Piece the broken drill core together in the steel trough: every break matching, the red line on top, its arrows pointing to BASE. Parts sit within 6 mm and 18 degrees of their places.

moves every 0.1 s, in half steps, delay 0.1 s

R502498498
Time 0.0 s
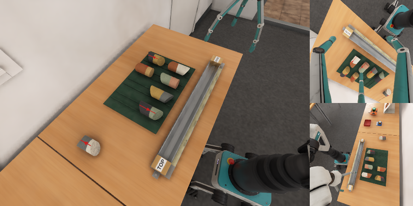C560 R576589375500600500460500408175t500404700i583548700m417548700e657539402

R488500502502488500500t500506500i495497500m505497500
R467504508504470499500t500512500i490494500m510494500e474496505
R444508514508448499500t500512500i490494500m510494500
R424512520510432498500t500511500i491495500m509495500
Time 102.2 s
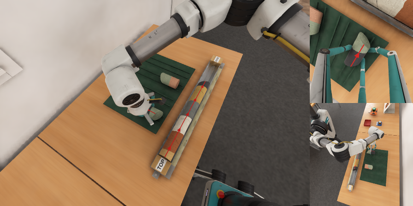C560 R492642317514596523450527418049t500459700i521517700m482517700e554540341

R504454497500498500500
R509420503498490502500e530460511
R522396508496478503500
R549398526494462503500
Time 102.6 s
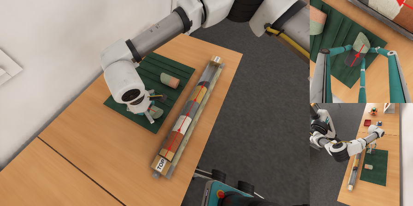C560 R492636317513597522452526416049t500460700i521517700m482517700e556538342

R581418545494448503500
R615448565490436502500
R638472579490426502500
R652488587488420500500e717540577
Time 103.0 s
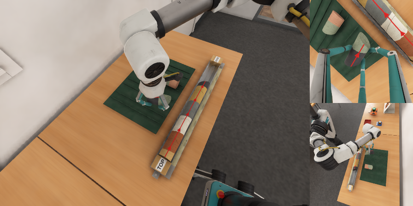C560 R503625324505598521475522406049t500460700i521517700m482517700e572532349

R658494590488418500500e730558561
R658494592487418498500e731576540
R658494592487416496500e729596520
R658496590487416494500e719608498
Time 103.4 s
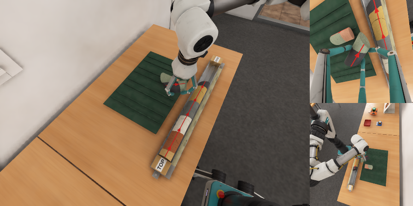C560 R526624338497599515516515402049t500460700i521517700m482517700e606539360

R656496590489416494500
R656496590490416492500
R652496589490418492500
R638496581492424489500e623596452
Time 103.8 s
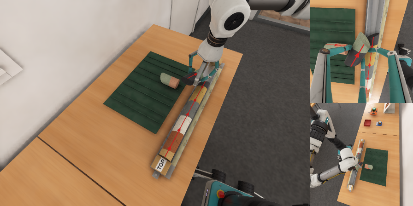C560 R549624352495600506556508418049t500460700i521517700m482517700e638556359

R622498572494432491500
R593504553497446492500
R563510535497460494500
R536508518
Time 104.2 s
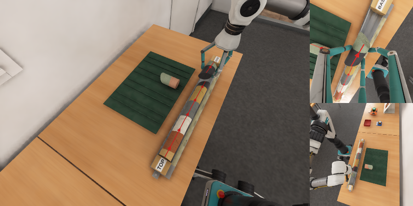C560 R568625363498600501581502441049t500460700i521517700m482517700e655569352

R518502507
hold
hold
hold
hold
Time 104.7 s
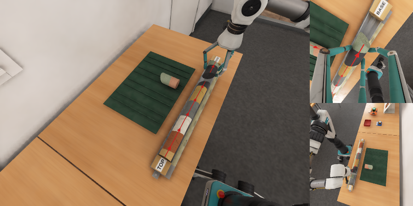C560 R571626365499600500585501447049t500460700i521517700m482517700e658571351

R500512498502500500500
R498530500
R498552500504500497500
R498562500
R500558498
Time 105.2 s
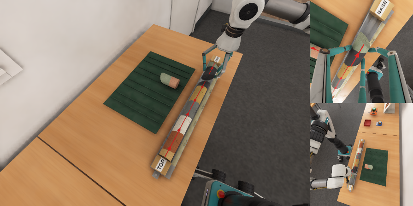C560 R571630365500600501585501447049t500460700i521517700m482517700e658571351

R501546496
R501532496
R499522494
R499512494
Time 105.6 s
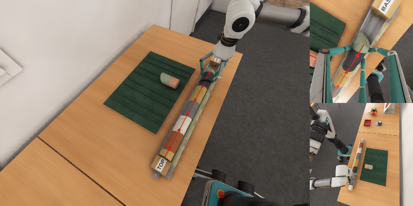C560 R570639365501600502585500447049t500460700i521517700m482517700e658571351

hold
hold
hold
Rt500489500i512507500m488507500
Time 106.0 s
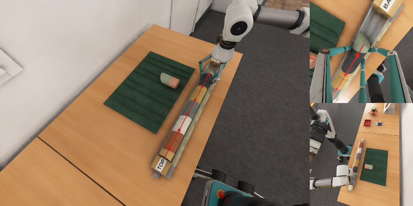C560 R570641365501600502585500447049t500460700i521517700m482517699e658571351

Rt500477499i519511500m482510500
Rt500475499i520512501m480511501
R502500498t500484499i516509500m480511500
Rt500504500i504500500m491502500
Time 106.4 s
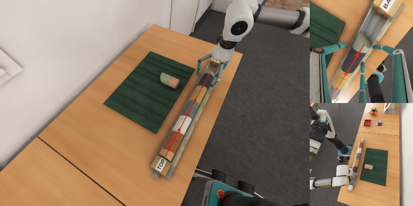C560 R570641365500600502585501447092t500437700i540528701m464527700e658571350

Rt500511500i499496499m498497499
Rt500511500i496494499m503494500
Rt500506500
Rt500503500m501497500
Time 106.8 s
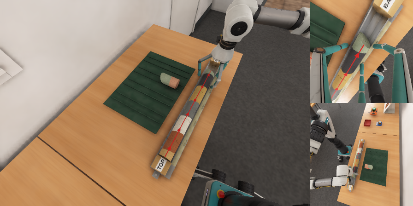C560 R570641365500600502585501447087t500446700i541525700m459525699e658571350

hold
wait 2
R499474496
R495450497500504500500
R479428498497518496500
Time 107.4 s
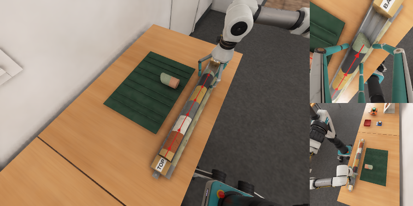C560 R570641365500600502585501447084t500448700i541524699m459523699e658571350

R461424499494536491500
R440436503490554488500
R423456503485568486500
R416472505483578487500
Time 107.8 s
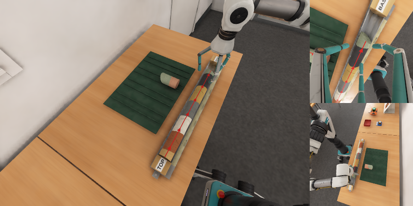C560 R566631365503600499577497436084t500448700i541524699m459523699e652565354

R412482506482582489500
R412486506482582489500
R414488507480582491500e414460521
R414490507479582496500e424466516
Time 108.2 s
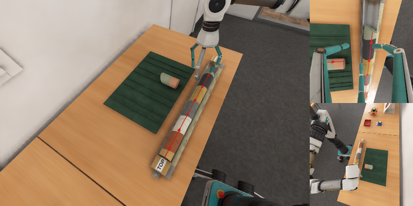C560 R553627365508599487544485412084t500448700i541524699m459523699e636556360

R416490507479584498500
R416488507480584502500
R418490506478584502500
R418490505479582506500
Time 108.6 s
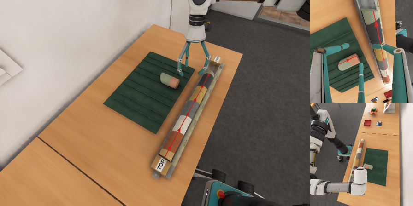C560 R540626365502597474503474403084t500448700i541524699m459523699e625551362

R421492504479580508500
R431496500483570507500
R447502497485558507500
R465502496491538506500
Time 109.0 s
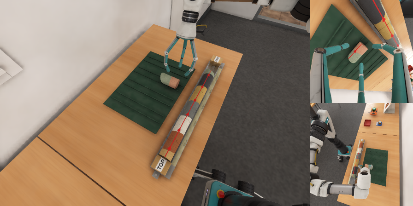C560 R527625366487593466465464414084t500448700i541524699m459523699e622552362

hold
hold
R499498496500504502500
hold
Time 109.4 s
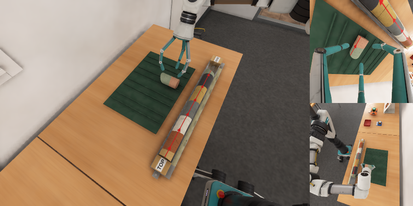C560 R522626366479591465452459422084t500448700i541524699m459523699e622553362

hold
hold
R496516489
R493536481
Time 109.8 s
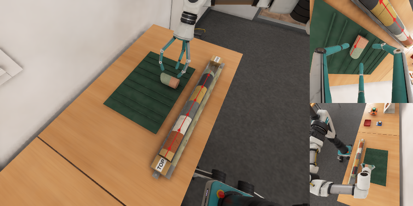C560 R522626366479591465452459422084t500448700i541524699m459523699e622553362

R487558472
R486568468
R487562470
R490550475
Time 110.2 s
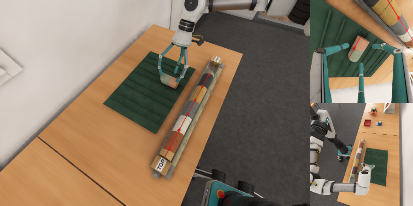C560 R520633363479591465452459422084t500448700i541524699m459523699e621554362

R493530485
hold
hold
R501500496
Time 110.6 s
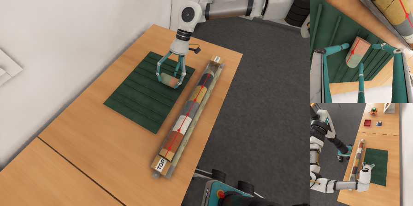C560 R519639360479591465452459422084t500448700i541524699m459523699e619555362

hold
hold
Rt500514500i490494500m510495500
Rt500517501i486492502m514492502
R502496498t500526497i481489499m519489499
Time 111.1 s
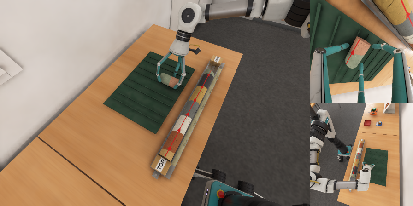C560 R519640360479591465452459422080t500451700i539523699m461522699e619556363

Rt500527494i481489497m519488497
Rt500527494i479485494m520485494
Ri486484496m514484496
Rt500524496i494484497m507484497
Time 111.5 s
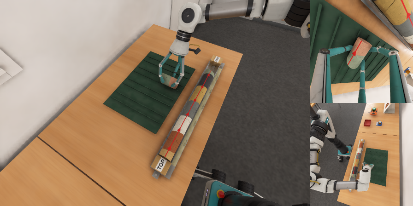C560 R519640360479591465452459422053t500462699i523520700m476520700e620556362

Ri499485498m502485498
Ri502486499m499486499
Ri504487499m497487499
hold
hold
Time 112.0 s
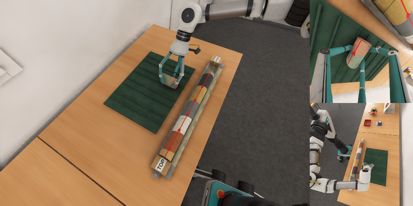C560 R519640360479591465452459422053t500461700i523519700m476519700e620556362

R499494492518498489500
R498494488537498477500
R495494485551500469500
R493494483559500465500
R493498485559500465500e414466495
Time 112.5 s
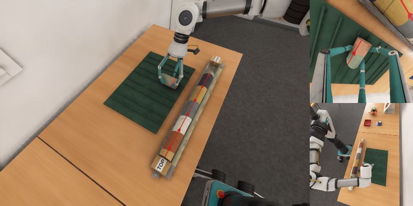C560 R519640360487596477450474418053t500461700i523519700m476519700e616552363

R491500485559500465500
R489504486555500468500
R492506487552500471500
R494504491539500479500
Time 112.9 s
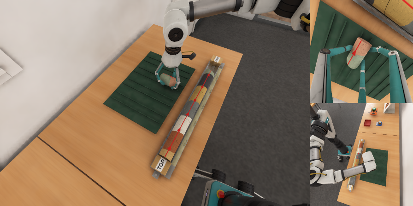C560 R519641360505600507448508415053t500462700i523519700m476520700e602547361

hold
hold
R502500500504500497500
hold
